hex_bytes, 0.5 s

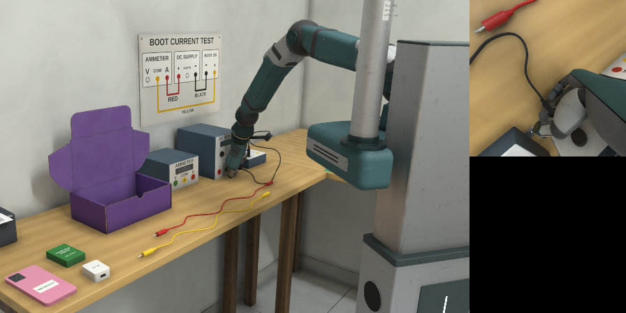R 29 523 1611, 11 64 76, -51 70 -50, 14, tips 17 25 107, 18 64 107, 6 43 68. Base. Camera 544, 1 28 96, 100 -3 0

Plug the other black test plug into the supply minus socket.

80E8088027558916EFE1080781D7F780080080080080A82B800800800
